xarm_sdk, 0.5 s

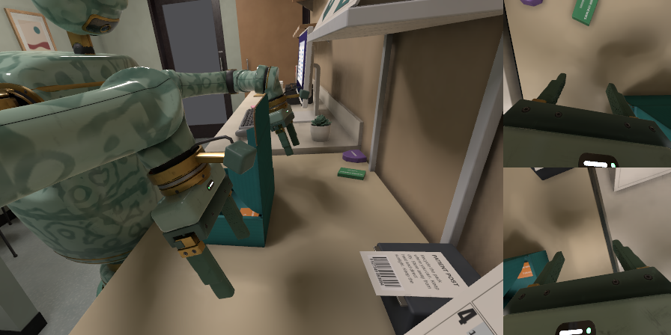R 417 -283 122, 34 -2 -94, -7 -100 0, 90. L 514 191 99, 32 -9 -94, -26 -96 0, 75. Base. Camera 491 -526 364, -14 90 -42, 99 11 -9
right.set_servo_cartesian([416.6, -283.3, 121.7, -179.8, -19.9, -3.9])
right.set_gripper_position(698)
left.set_servo_cartesian([514.2, 190.9, 98.8, 179.9, -19.6, -15.2])
left.set_gripper_position(583)
base.move(0.0, 0.0, 0.0)

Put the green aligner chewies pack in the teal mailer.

right.set_servo_cartesian([416.7, -283.4, 121.6, -179.8, -19.9, -3.9])
left.set_servo_cartesian([631.6, 190.1, 81.3, 179.7, -20.0, -24.1])
left.set_gripper_position(537)
base.move(0.2, 0.0, 0.0)
